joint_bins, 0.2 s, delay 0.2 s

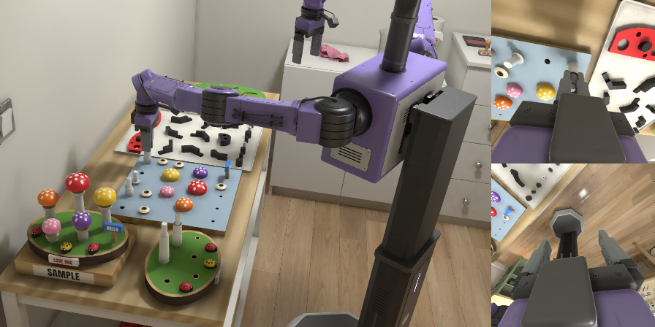R joints 149 43 58 115 99 103 -154, 397 -150 358, 0 0 -100, 0 -100 0, 94. L joints 86 22 76 38 -52 -93 72, 672 272 83, 0 0 -100, 50 -87 0, 13. Torso joints 821. Camera -463 1342 983, 49 -70 -52, -79 -61 8

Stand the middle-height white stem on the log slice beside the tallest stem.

128 128 128 128 128 128 128 255 139 140 125 147 133 121 137 0 128
